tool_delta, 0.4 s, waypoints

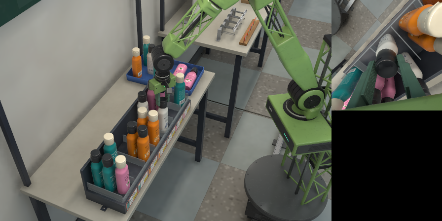R -14 1145 1327, 0 100 0, -82 0 -58, 39. Base. Camera 1374, 0 67 74, 100 0 0

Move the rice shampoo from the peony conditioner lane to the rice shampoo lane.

R500500501500499499519 B500500500
